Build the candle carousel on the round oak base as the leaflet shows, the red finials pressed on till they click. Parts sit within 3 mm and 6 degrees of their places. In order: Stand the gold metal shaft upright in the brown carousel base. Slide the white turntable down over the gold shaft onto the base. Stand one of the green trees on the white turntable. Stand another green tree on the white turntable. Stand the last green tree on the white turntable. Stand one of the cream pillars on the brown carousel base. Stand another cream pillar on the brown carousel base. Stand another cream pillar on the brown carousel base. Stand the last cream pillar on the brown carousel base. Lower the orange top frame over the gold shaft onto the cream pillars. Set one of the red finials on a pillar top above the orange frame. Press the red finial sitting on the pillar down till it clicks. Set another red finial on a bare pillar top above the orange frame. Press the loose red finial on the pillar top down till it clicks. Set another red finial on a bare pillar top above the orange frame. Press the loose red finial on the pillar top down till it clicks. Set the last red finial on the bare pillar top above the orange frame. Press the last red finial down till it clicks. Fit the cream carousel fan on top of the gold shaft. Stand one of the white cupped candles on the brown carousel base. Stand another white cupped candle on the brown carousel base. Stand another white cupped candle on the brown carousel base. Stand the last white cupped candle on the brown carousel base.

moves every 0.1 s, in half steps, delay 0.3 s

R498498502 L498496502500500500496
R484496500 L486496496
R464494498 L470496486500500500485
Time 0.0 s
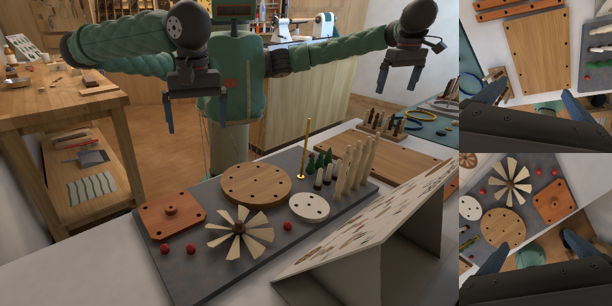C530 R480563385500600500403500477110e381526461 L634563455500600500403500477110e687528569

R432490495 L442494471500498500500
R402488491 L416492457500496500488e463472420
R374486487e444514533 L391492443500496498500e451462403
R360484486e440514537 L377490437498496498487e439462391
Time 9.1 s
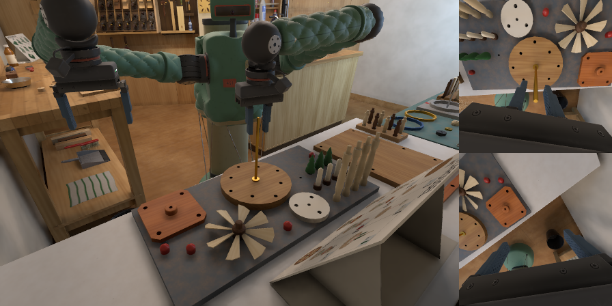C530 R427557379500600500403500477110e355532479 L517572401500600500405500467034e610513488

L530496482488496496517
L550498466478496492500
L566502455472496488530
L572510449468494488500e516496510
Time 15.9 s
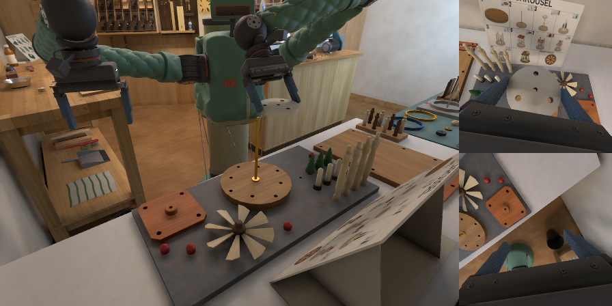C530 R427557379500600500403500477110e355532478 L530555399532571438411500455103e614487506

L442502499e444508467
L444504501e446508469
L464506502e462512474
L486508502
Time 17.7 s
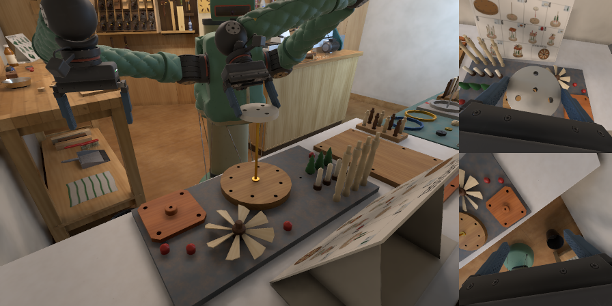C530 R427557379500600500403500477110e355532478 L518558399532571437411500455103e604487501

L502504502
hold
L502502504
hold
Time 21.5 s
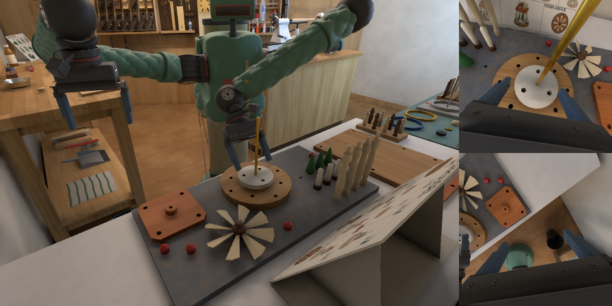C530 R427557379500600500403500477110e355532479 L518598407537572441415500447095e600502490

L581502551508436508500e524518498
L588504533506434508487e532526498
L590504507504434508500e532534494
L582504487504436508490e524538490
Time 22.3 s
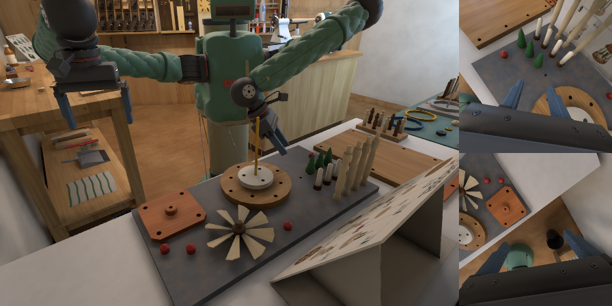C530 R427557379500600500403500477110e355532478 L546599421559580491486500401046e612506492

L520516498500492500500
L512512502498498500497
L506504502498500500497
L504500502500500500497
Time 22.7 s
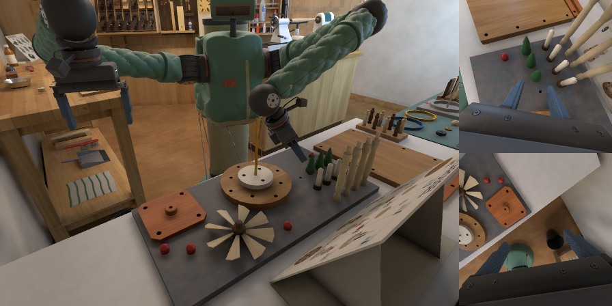C530 R427557379500600500403500477110e355532479 L555602416557582504507500400046e614510491

hold
hold
hold
L514514504
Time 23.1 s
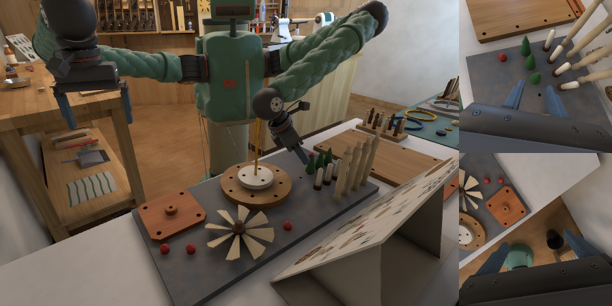C530 R427557379500600500403500477110e355532479 L556603416557582505508500400043e615511491

L528534504500502500500
L536546504
L534542506e510530490
L526532506e506524492
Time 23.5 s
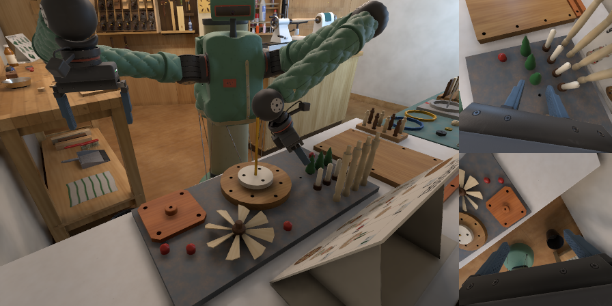C530 R427557379500600500403500477110e355532479 L558605417557582505508500400043e617513491

L514516504e498518490
L506506504
hold
hold
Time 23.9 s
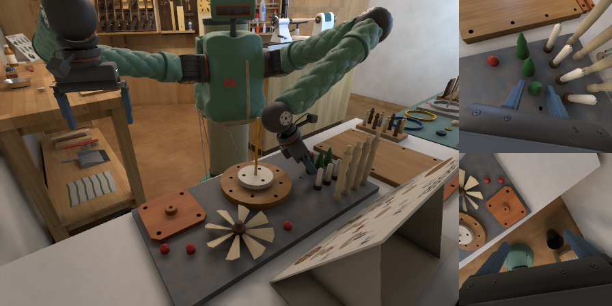C530 R427557379500600500403500477110e355532479 L564614417557582504507500400043e620516491

L502498502500500500460
L502496502498500500460
L500496502498500500460
L500496502500500500460
L500498502500500500490
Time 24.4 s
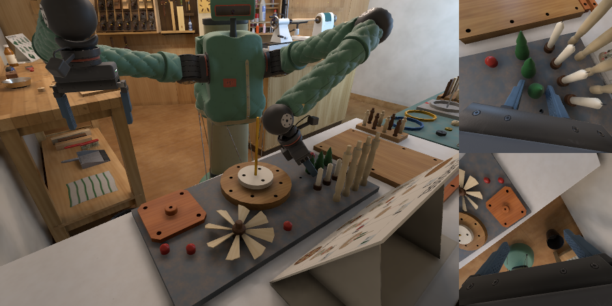C530 R427557379500600500403500477110e355532479 L564614417557582504507500400043e620516491

L500498502500500500490
L502498502500500500490
hold
hold
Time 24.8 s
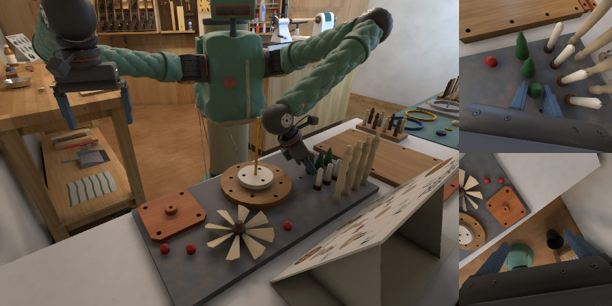C530 R427557379500600500403500477110e355531479 L564614417558582504507500400029e620516491

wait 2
L500480502
L498462504500502500500
L488448510500504500500
L472448520500508500500
L444458529500516500500e468480494
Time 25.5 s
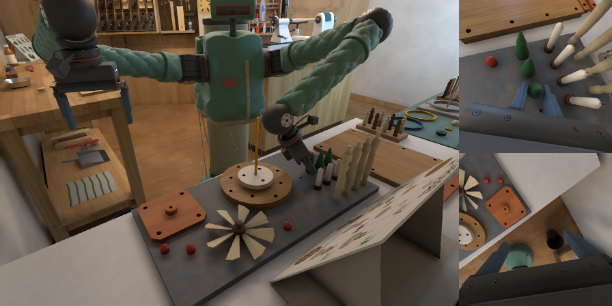C530 R427557379500600500403500477110e355531479 L564612417558582504507500400029e620514492

L420470535500522500500e454482486
L402478535502526500500e442488479
L390480529502528500500e434494473
L384480515502530500500e424500469
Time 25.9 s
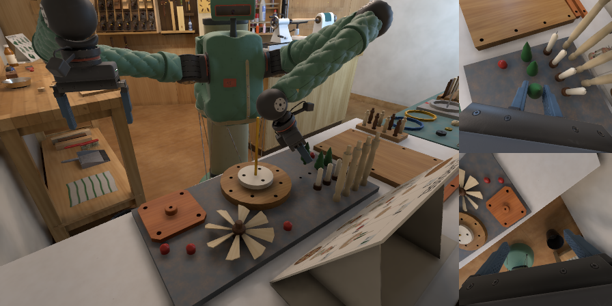C530 R427557379500600500403500477110e355532479 L556603421558582499498500400029e616508493

L382480499502530502500e416504467
L384480479502530502500e410510465
L390482463500530500500e410516465
L401484449500530500500e414522467
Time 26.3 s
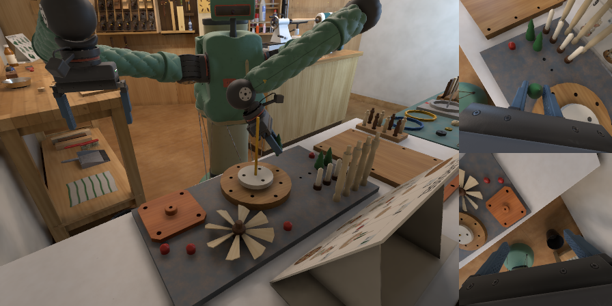C530 R427557379500600500403500477110e355532478 L532599425557582488477502403029e601505489

L415486439500528500500e422526471
L437490437500524500500e436530475
L461494440500520500500e454530478
L497500446498514500500e484530484
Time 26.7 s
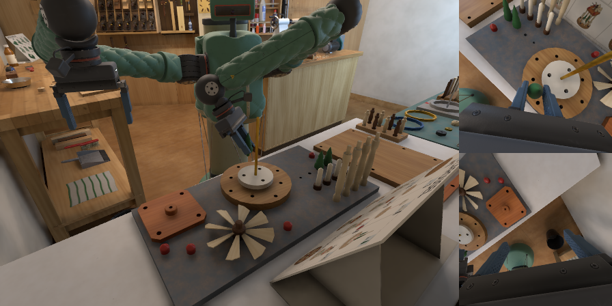C530 R427557379500600500403500477110e355531478 L510596416553582478457503410029e585507483

L528506454498508500500e500530486
L542510466e512528490
L538508478e512522492
L526506486e506520492
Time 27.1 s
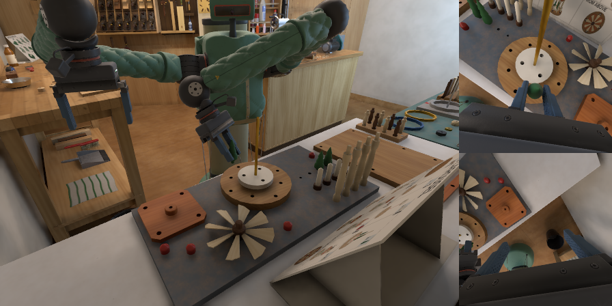C530 R427557379500600500403500477110e355531478 L503596404550582471446503416029e581510481

L514502494e498518492
L508500500
hold
L502496502
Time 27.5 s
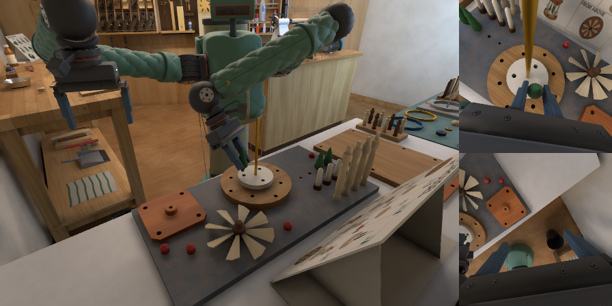C530 R427557379500600500403500477110e355531479 L510598399550582471446503416029e584512481

hold
hold
hold
L500504502
L500512502
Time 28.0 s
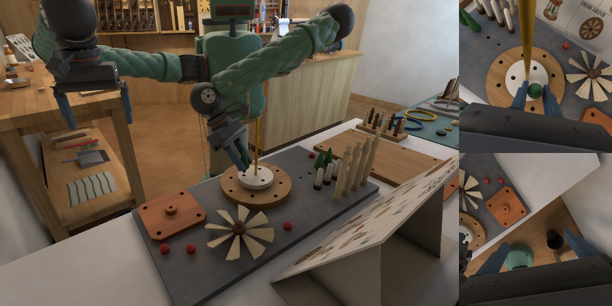C530 R427557379500600500403500477110e355531478 L510599399550582471446503416029e584512481

L500514502
L502510502
L502508502
L502508502
hold
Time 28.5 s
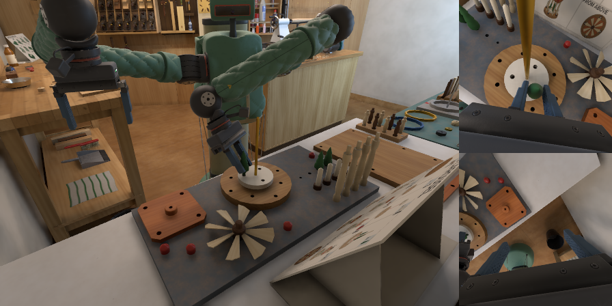C530 R427557379500600500403500477110e355531478 L510601399550582471446503416029e584513480

hold
hold
L502500504
L502504504500500502515
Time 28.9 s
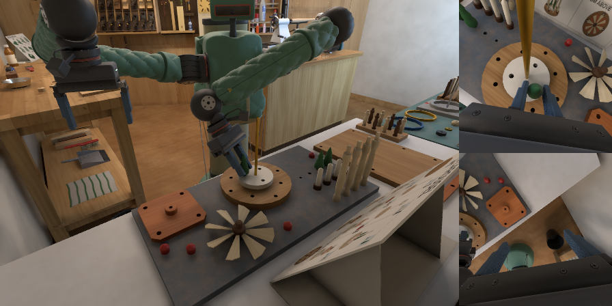C530 R427557379500600500403500477110e355531478 L510603398550582471446503416029e584514480

hold
hold
L500496502
hold
